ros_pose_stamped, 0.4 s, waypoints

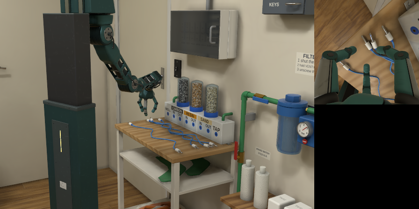R 586 131 73, 13 8 -99, 0 -100 -8, 57, tips 0 -37 153, 32 18 153, -32 18 153. Base. Camera -1219 -1370 662, 76 60 -23, 62 -78 0
pose: {position: {x: 0.5856, y: 0.1308, z: 0.0727}, orientation: {x: -0.997, y: 0.004, z: -0.064, w: 0.040}}
gripper: {position: 0.0575}
thumb: {thumb_x: 0.0000, thumb_y: -0.0375, thumb_z: 0.1525}
index: {index_x: 0.0319, index_y: 0.0184, index_z: 0.1527}
middle: {middle_x: -0.0319, middle_y: 0.0184, middle_z: 0.1527}
base: {forward: 0.0000, left: 0.0000, turn_left: 0.000}

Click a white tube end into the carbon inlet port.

pose: {position: {x: 0.5860, y: 0.1320, z: 0.0515}, orientation: {x: -0.997, y: -0.001, z: -0.066, w: 0.039}}
gripper: {position: 0.0577}
thumb: {thumb_x: 0.0000, thumb_y: -0.0370, thumb_z: 0.1523}
index: {index_x: 0.0320, index_y: 0.0191, index_z: 0.1528}
middle: {middle_x: -0.0319, middle_y: 0.0190, middle_z: 0.1528}
base: {forward: -0.0004, left: 0.0000, turn_left: 0.000}
